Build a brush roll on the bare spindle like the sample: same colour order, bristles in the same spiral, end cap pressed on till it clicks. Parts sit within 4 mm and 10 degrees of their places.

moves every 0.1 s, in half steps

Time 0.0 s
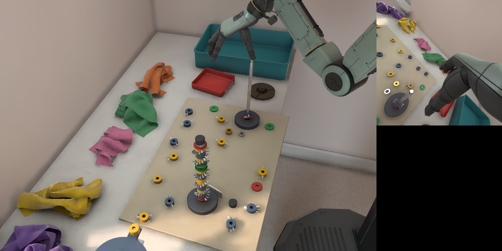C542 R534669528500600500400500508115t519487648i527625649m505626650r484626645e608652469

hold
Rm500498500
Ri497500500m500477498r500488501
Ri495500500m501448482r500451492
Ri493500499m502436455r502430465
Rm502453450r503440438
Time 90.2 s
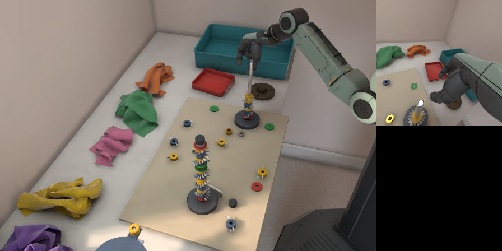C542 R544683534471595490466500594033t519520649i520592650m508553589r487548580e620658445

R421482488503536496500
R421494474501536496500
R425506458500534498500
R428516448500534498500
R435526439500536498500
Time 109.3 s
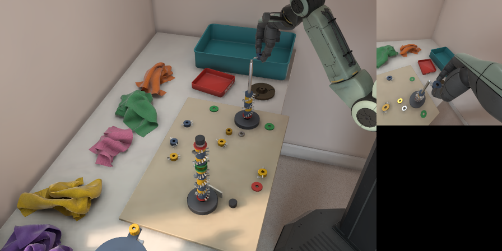C542 R554657512481598497482500598013t520532649i521575650m509554576r487551568e620659439

R471500506502510500500
R471502508502510500500
R477504505502506500500
R485506504502504500500
R494508501
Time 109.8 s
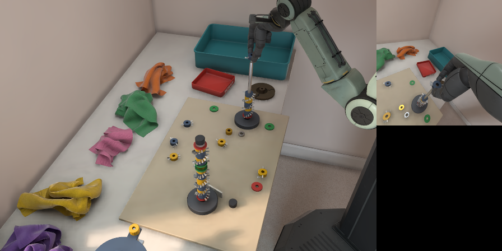C542 R548658514481598500489498599013t520532649i521575650m509554576r487551568e616658440

R498508500
R500512500
R500514500
R500516500
R500518500
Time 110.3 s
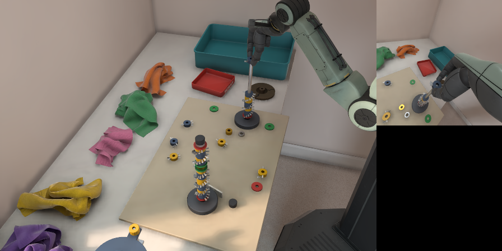C542 R548662514481598500489498599013t520532649i521575650m509554576r487551568e618658439

R500530500
R502546500500502502500
R504566501500500514500t501508498
R506578501499500526500r500500501
R506582499499500526500t501509498i501493498
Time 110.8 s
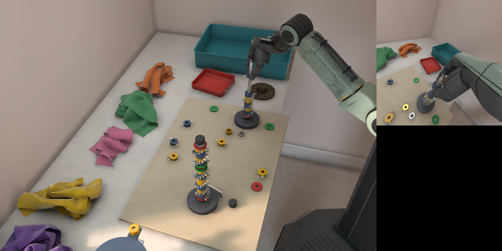C542 R548678514470595498489498599013t520532649i521575650m509554576r487551568e628660431

R504580501500500518500t501510498i501491498
R502568500t501512497i502489497r500500499
R500552500t501513497i502488496m500500499
R500534500t501511498i502489497
R500520500t501507499i501493499
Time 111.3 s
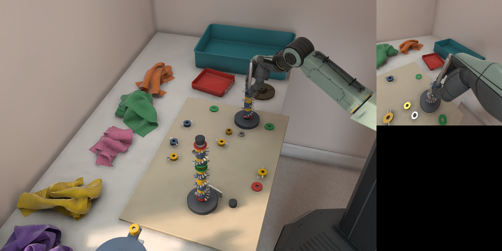C542 R549693514465593498489498599013t519532649i521575650m509554576r487551567e634660424

hold
Ri501493498m500500501r500500501
hold
hold
R500502500t501506499i501495499
